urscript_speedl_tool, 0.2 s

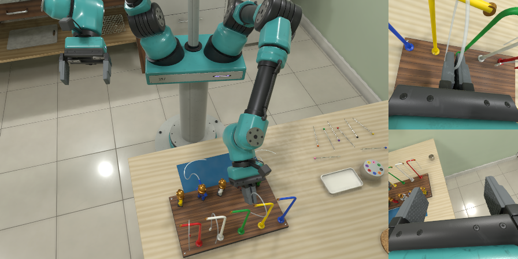R -275 518 561, 6 43 -90, -100 -4 -8, 94. L 175 810 359, 19 61 -77, -96 -4 -27, 3. Camera 935, 1 79 61, 100 -1 0

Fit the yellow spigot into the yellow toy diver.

speedl(in_tool([0.000, 0.000, 0.000, 0.00, 0.00, 0.00]), a=5) # right
rq_move(0) # right
speedl(in_tool([0.006, 0.152, -0.135, 0.09, 0.42, 0.10]), a=5) # left
rq_move(255) # left
